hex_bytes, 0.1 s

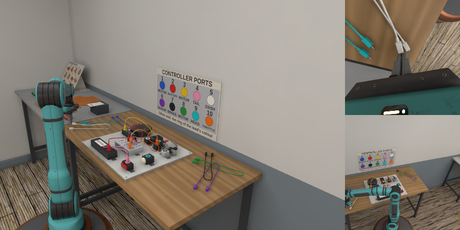R -688 679 1717, 0 100 0, -32 0 -95, 2. Base. Camera 725, 1 33 94, 100 -3 0

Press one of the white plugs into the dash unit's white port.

8947B38007FD7FEA39FFF800800800
